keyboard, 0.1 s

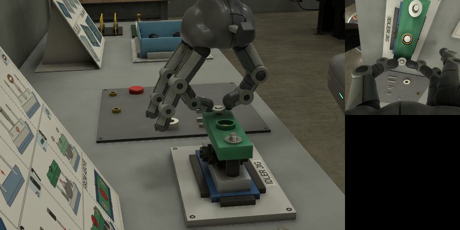R 66 264 737, 0 100 0, -96 0 -27, 16, tips 0 -22 158, 30 101 173, 0 18 160, -30 100 174. Camera 1231, -1 35 94, 100 2 0

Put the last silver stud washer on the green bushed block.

> f3 s1 x15
